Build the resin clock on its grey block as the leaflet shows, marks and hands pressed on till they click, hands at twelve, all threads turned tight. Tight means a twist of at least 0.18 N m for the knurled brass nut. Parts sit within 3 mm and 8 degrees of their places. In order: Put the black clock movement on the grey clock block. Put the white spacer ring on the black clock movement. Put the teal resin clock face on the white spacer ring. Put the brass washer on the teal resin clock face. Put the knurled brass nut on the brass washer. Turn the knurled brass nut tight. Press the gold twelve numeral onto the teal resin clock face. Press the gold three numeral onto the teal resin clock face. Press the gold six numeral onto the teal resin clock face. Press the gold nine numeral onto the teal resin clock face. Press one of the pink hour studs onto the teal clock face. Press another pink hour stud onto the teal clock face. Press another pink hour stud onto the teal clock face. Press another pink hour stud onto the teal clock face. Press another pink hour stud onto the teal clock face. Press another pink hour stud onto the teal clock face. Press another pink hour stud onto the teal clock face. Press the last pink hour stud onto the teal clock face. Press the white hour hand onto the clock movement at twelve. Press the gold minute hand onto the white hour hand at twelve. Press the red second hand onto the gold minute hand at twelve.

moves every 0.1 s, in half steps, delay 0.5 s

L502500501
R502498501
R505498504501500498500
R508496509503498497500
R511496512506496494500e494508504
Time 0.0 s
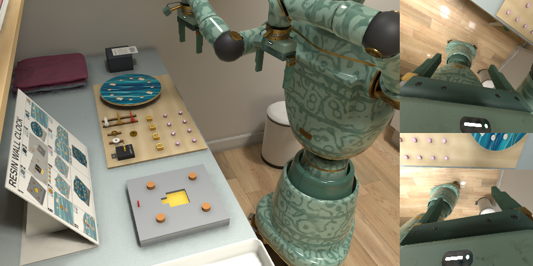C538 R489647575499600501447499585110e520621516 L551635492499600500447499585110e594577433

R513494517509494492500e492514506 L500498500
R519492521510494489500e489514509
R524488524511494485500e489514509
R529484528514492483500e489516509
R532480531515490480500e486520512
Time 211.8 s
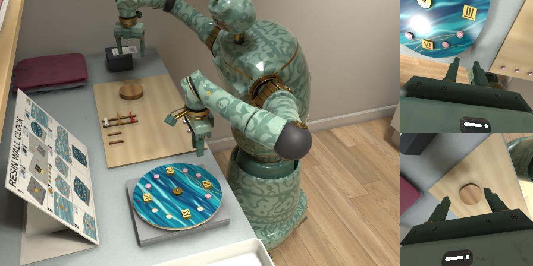C538 R428670603500600500599500489080e465634662 L495682468500600499469501595032e552637420

L481498602
L481500605
L481500602
L481504602
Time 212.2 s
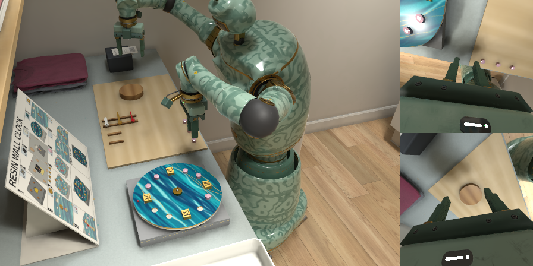C538 R428670603500600500599500489080e465634662 L491682493500600499469501595032e527624431

L482510600501500503500
L485538582
L489562559
L494566531
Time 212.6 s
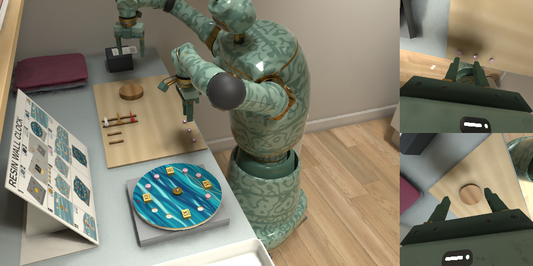C538 R428671603500600500599500489080e465634662 L487682515501600499469501595032e510616448

L498552511
L501530503
hold
hold
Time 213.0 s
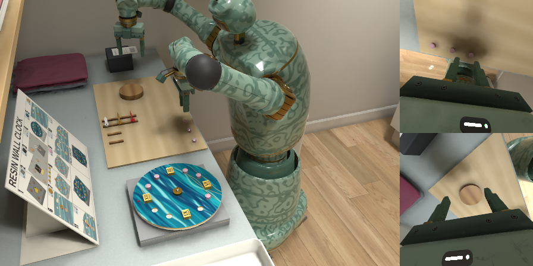C538 R428671604500600500599500489080e465634662 L484690533500600499469501595032e497617464

hold
L503510499
L503522499
L503524499
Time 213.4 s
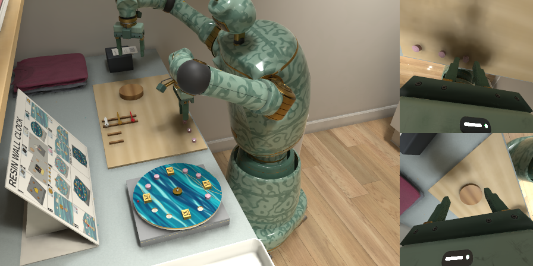C538 R428670603500600500599500489080e465634662 L483697534500600500469500595032e494621466

L502518501
L502510501
hold
L503500499
hold
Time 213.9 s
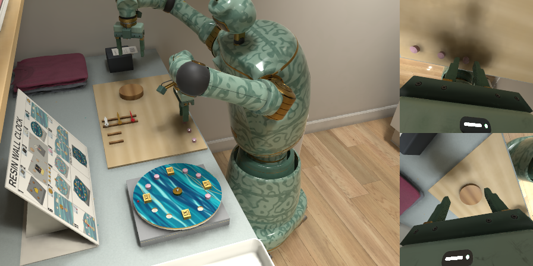C538 R428671603500600500599500489080e465634662 L484701534500600500469500595032e493623466

L502500501500500500484
hold
hold
hold
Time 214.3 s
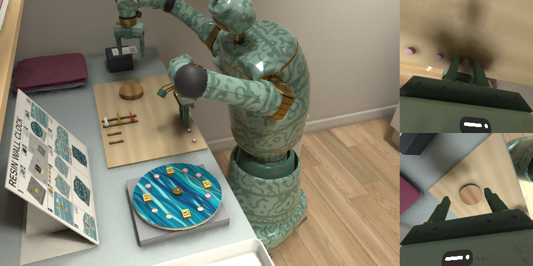C538 R428671603500600500599500489080e465634662 L484703534500600500469500595032e492624466

L500498500500500500484
hold
L503494499
L503472499
L501444498e518474492
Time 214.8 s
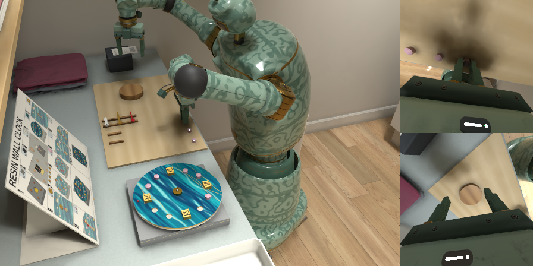C538 R428671603500600500599500489080e465634662 L484703534500600500469500595016e492624466

L502422489
L504416472
L509438445
L511464416
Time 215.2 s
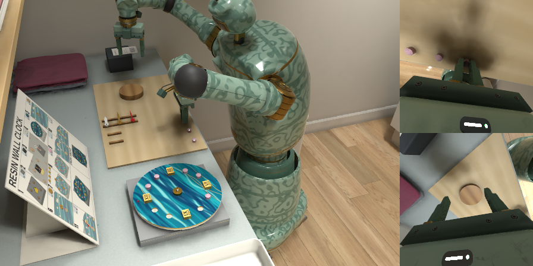C538 R428671603500600500599500489080e465634662 L484702534500600500469500595014e492623466

L515486402
L515496398
L515500398
L516500396499500497500
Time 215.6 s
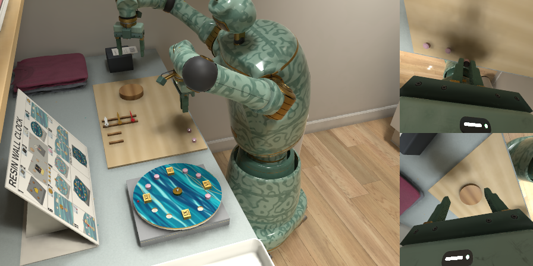C538 R428671603500600500599500489080e465634662 L484687531500600500469500595014e499615462

L516500396
L516502396
L514500400
L515500398
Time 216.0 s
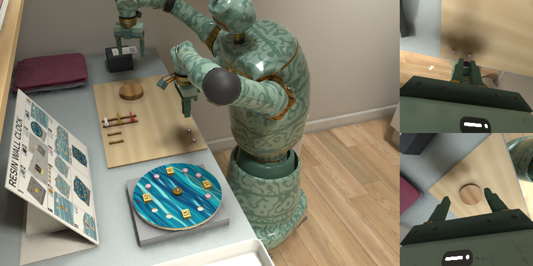C538 R428671603500600500599500489080e465634662 L487682512499600500469499595014e513617444

L515502398500500500500
L515502398
L515502398
L515502398
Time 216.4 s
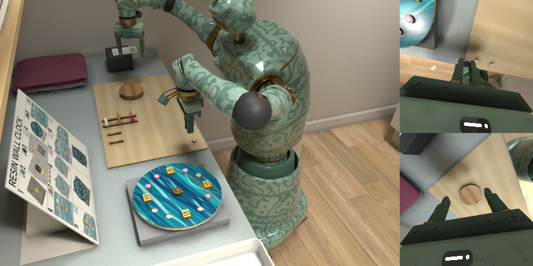C538 R428670603500600500599500489080e465634662 L489682489500600501469499595014e531625429

L515500398
L514500395
L513502397
L512502399
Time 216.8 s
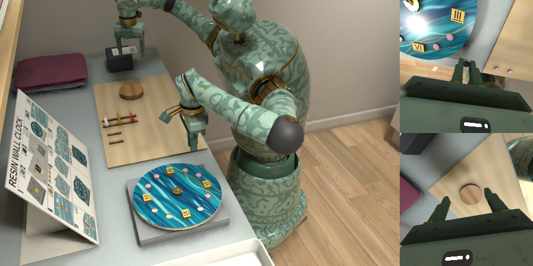C538 R428670603500600500599500489080e465634662 L492682467499600502469498595014e549636421

L514508400
L514518407
L511530437
L505538471
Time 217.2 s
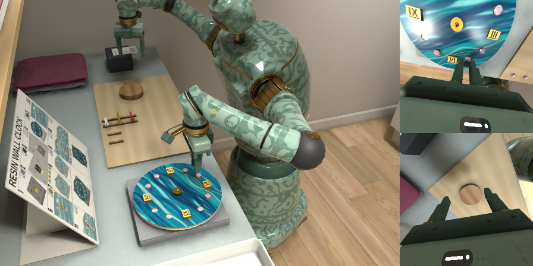C538 R428670603500600500599500489080e465634662 L495682444499600501469499595014e561645419

L502526489
hold
hold
hold
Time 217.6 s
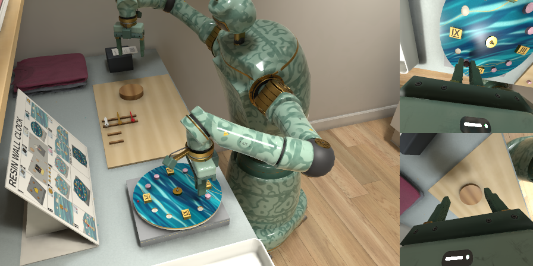C538 R428670603500600500599500489080e465634662 L498685421500600501469499595014e568651419

L499506502
L497512501
L498512499
L498508499
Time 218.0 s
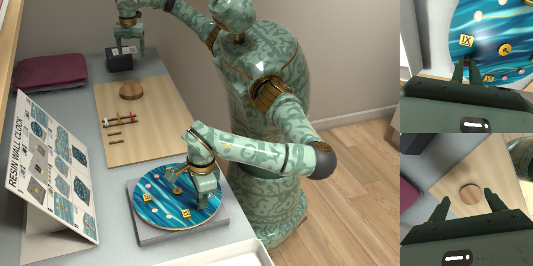C538 R428670603500600500599500489080e465634662 L498689419500600500469500595014e569652419

L500506500
L502506501
L502508501
L502510501
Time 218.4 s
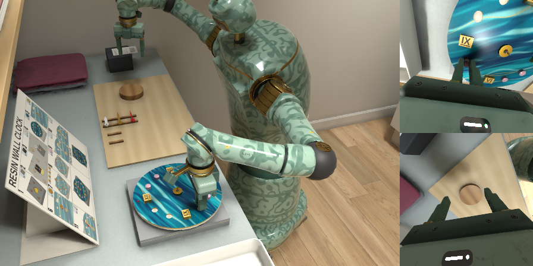C538 R428671603500600500599500489080e465634662 L497692419500600500469500595014e569652419

L502514501
L502516501
L502516501
hold
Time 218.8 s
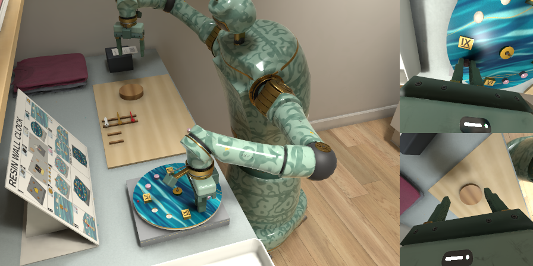C538 R428670603500600500599500489080e465634662 L497693419500600500469500595014e569652419

hold
L502508501
L502502501
L502500501
L502500501502500501513
hold
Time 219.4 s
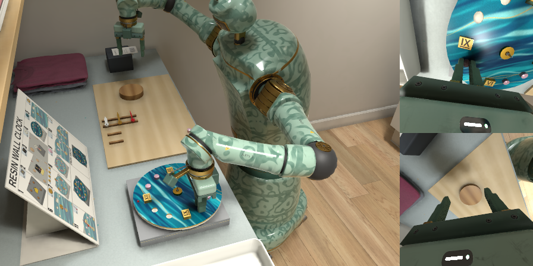C538 R428671604500600500599500489080e465634662 L497693419499600499469500595014e569652419

hold
hold
L500494500
L500470504
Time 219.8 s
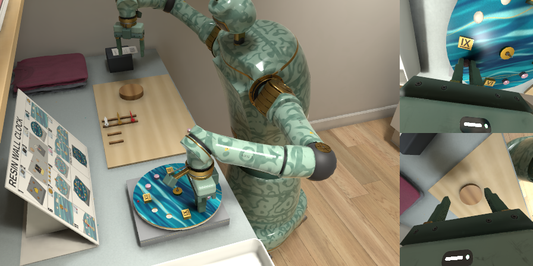C538 R428671603500600500599500489080e465634662 L497693419500600500469500595014e569652419

L498446515500500500505
L494448550
L492464583
L492482599
L492494606
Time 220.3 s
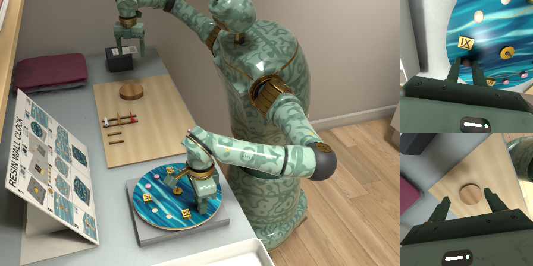C538 R428670603500600500599500489080e465634662 L497692419500600501469499595027e569652419

L493500609e462464506
L491500608501500498500e453458505
L491498608
L491498608
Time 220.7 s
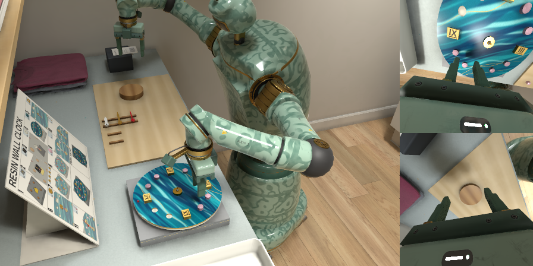C538 R428670603500600500599500489080e465633662 L496683432499600500469500595032e564648418

L491500608502500501500
L490500610
L490500610502500501500
L490498610
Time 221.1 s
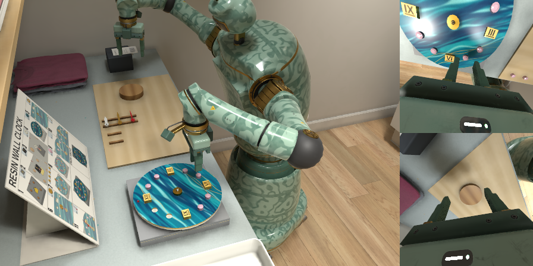C538 R428670603500600500599500489080e465634662 L494682452500600500469500595032e557642419

L490498610
L489500607502500501500
L488502609
L490508605
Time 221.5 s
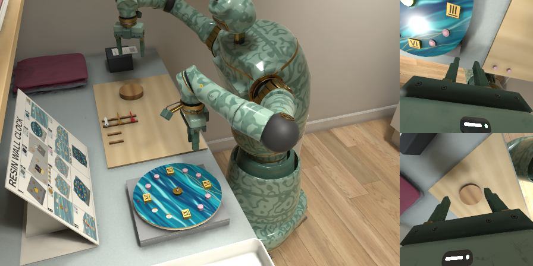C538 R428670603500600500599500489080e465633662 L492682476500600499469500595032e542632423

L492536590502500501500
L494562566
L498566536
L499556513
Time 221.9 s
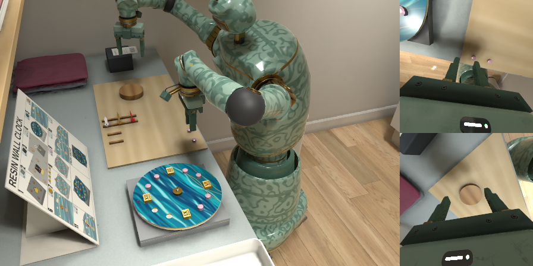C538 R428670603500600500599500489080e465633662 L490682499500600499469501595032e522621435

L501530503
L502510501
hold
hold
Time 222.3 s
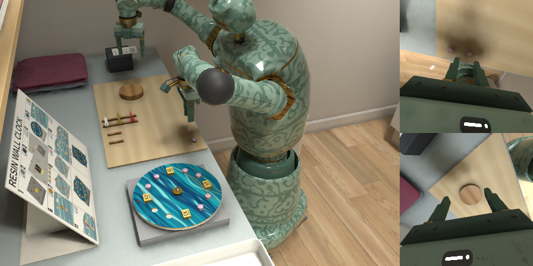C538 R428671603500600500599500489080e465634662 L488692519500600499469501595032e503620451

L501510498
L501520498
L503522499
L503520499
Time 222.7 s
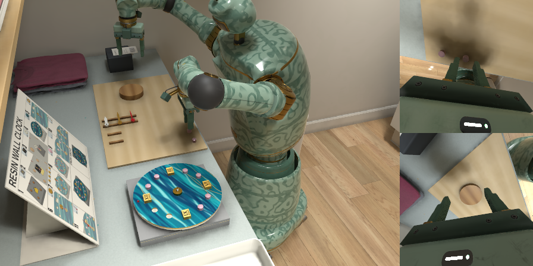C538 R428670603500600500599500489080e465634662 L488697520500600500469500595032e502623451

L502512501
hold
hold
hold
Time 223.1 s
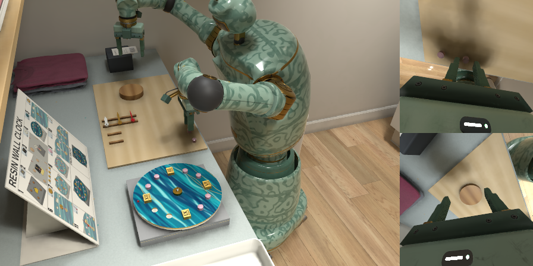C538 R428671603500600500599500489080e465634662 L488700520500600500469500595032e500625451

L503498499500500500484
hold
hold
L500500500
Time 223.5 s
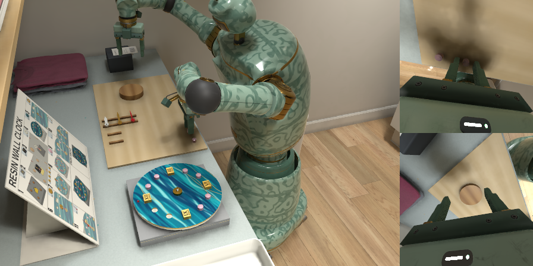C538 R428671603500600500599500489080e465634662 L488703520500600500469500595032e500626451

L500500500500500500484
hold
hold
hold
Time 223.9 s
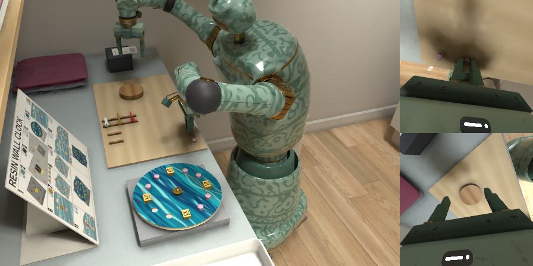C538 R428670603500600500599500489080e465634662 L489703520500600500469500595016e500626451

L502484501
L500456500
L500430493
L499414481
L497422457
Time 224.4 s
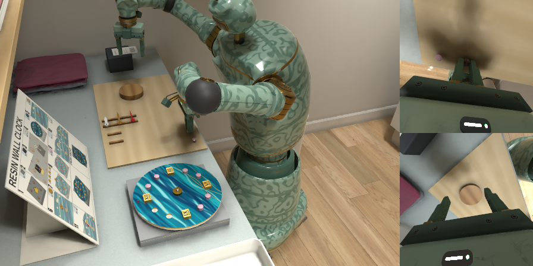C538 R428671603500600500599500489080e465634662 L488703520500600500469500595014e500626451

L494452425
L491478403e565530427
L491494396e565540431
L491500396498500499500
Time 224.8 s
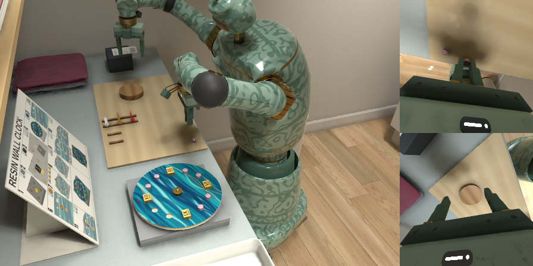C538 R428671603500600500599500489080e465634662 L488692519500600500469499595014e504621450

L491500396
L491502396
L491502396498500499500
L491502396
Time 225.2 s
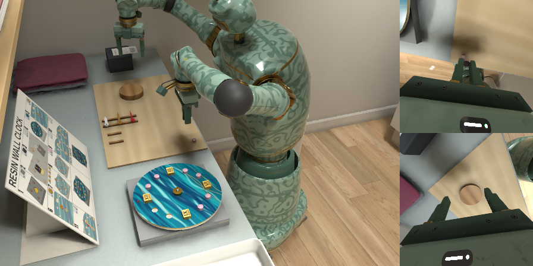C538 R428671603500600500599500489080e465634662 L486682502500600501469499595014e518620439

L491502391
L492502394
L491502396
L492502394
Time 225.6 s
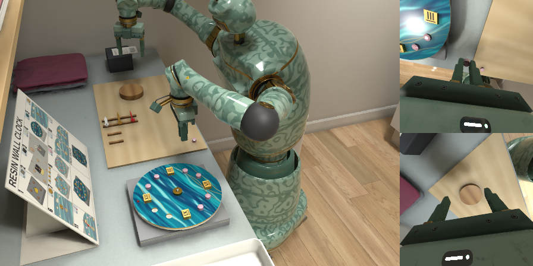C538 R428670603500600500599500489080e465634662 L484682476500600501469499595014e536631425

L490502393
L490502393
L490502393
L491504396
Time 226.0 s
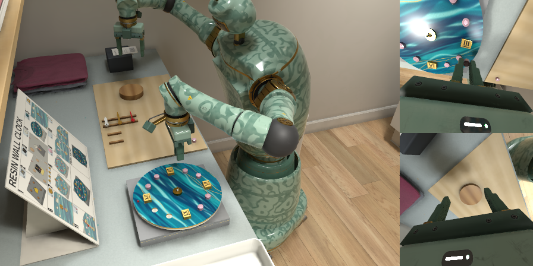C538 R428670603500600500599500489080e465634662 L482682456500600501469499595014e544636421

L493512397
L495524416
L498538451
L500536479
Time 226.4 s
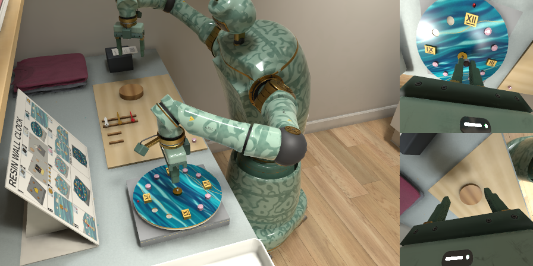C538 R428671603500600500599500489080e465634662 L479682433500600501469499595014e549641419

L501518494
hold
hold
L499506502
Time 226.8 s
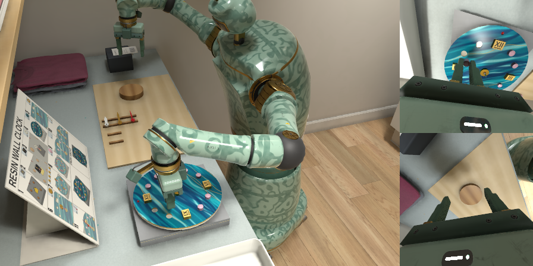C538 R428670603500600500599500489080e465634662 L477686414500600501469500595014e549644419

L498514503
L498512503
L497508501502500501500
L500508500
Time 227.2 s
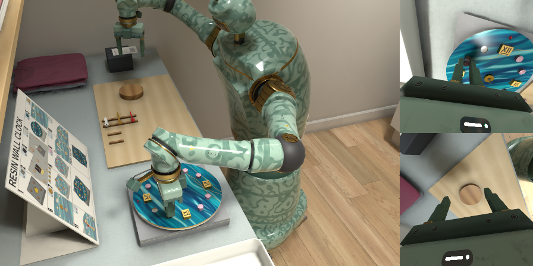C538 R428670603500600500599500489080e465634662 L477689412500600500469500595014e549646419

L503508499
L502510501
L500514500
L500516500
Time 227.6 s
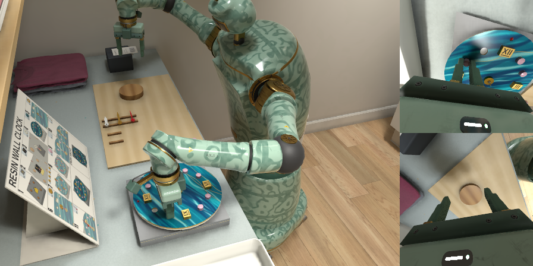C538 R428671603500600500599500489080e465634662 L476692413500600500469500595014e549646419

L501518498
L501518498
hold
hold
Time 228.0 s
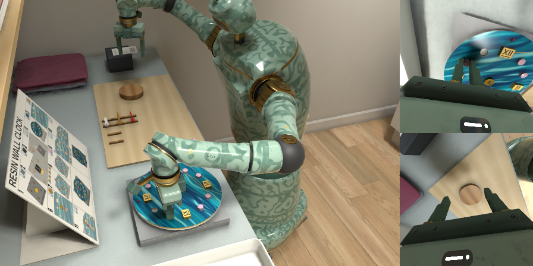C538 R428670604500600500599500489080e465634662 L476693412499600500469500595014e549647418

L500510500
L500502500
L500500500
L500500500500500500513
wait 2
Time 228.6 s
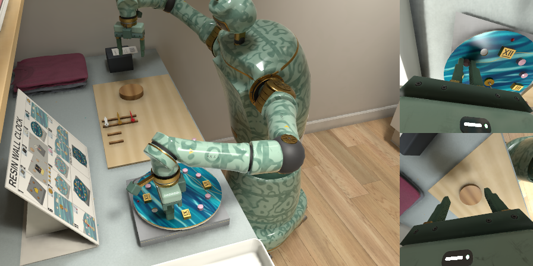C538 R428671604500600500599500489080e465634662 L476693412500600500469500595014e548647418

hold
L502494501
L502472504
L502450513499500502505
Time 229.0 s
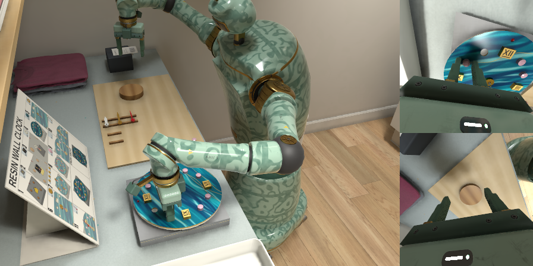C538 R428670603500600500599500489080e465634662 L476693412500600501469500595027e548647418

L507450543
L513462577
L516480592501500498500
L518492598e504484505
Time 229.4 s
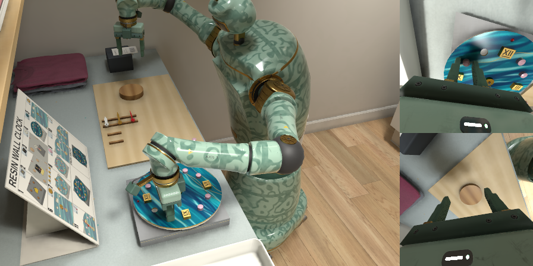C538 R428670603500600500599500489080e465634662 L476691413500600500469500595027e548646419

L518498601e500480504
L519500603e494486503
L519500603e483484506
L517500602
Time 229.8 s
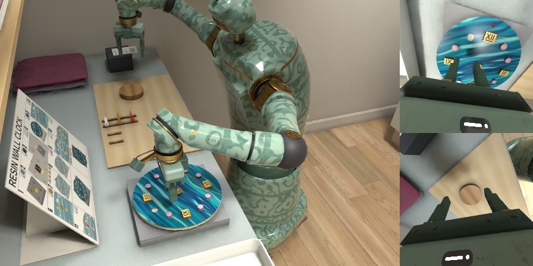C538 R428670603500600500599500489080e465634662 L478683424499600500469500595032e550644419

L517498602
L520498602
L518500601
L518500601
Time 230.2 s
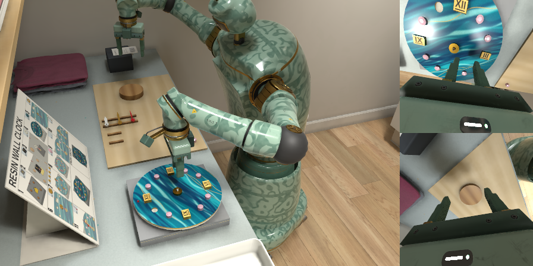C538 R428670603500600500599500489080e465634662 L482682446500600499469500595032e550640420

L518498601
L517498602500500500500
L517502602
L518512598
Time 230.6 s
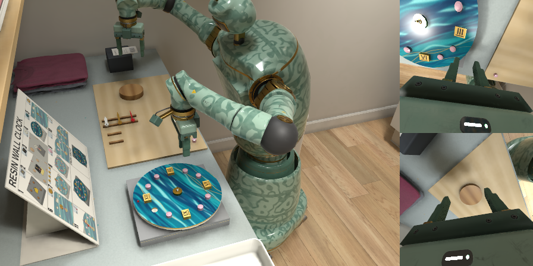C538 R428670603500600500599500489080e465634662 L486682468500600500469500595032e543635422

L514538580
L509562556
L508566530
L506552510
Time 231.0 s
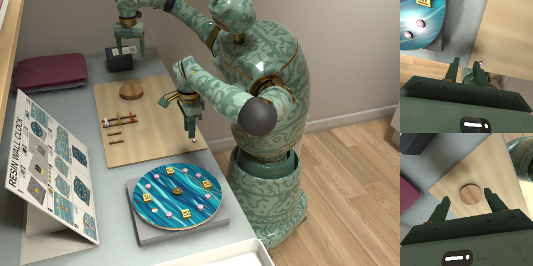C538 R428670603500600500599500489080e465634662 L490683493500600499469501595032e528624431

L502528504
hold
hold
hold
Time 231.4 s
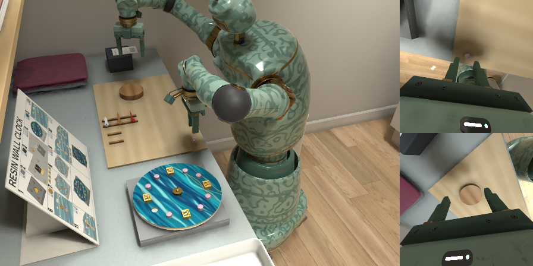C538 R428671603500600500599500489080e465634662 L492692505500600499469501595032e517623437

L501510498
L501522498
L499524497
L498520499
L500512500
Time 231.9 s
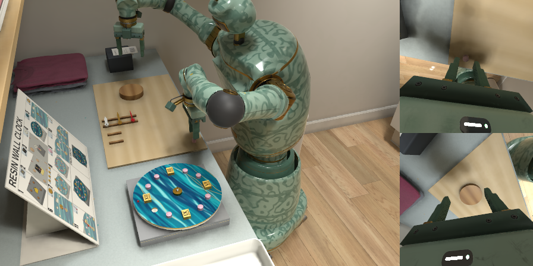C538 R428670603500600500599500489080e465634662 L493697506500600500469500595032e513627438

hold
hold
L503498499500500500484
hold
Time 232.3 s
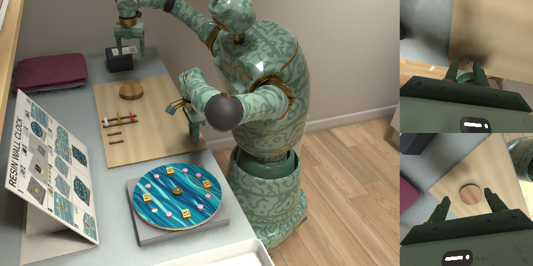C538 R428671603500600500599500489080e465634662 L493701505500600500469500595032e512629437

hold
hold
L500500500500500500484
hold
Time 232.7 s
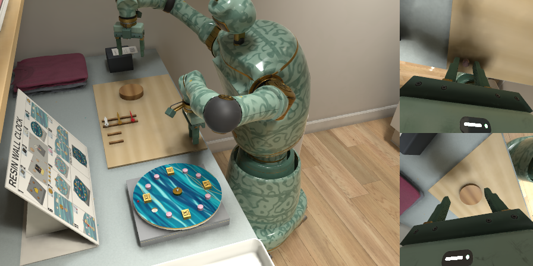C538 R428670603500600500599500489080e465634662 L493703505500600500469500595027e512630437

L500494500
L500472500
L500446500
L498422492
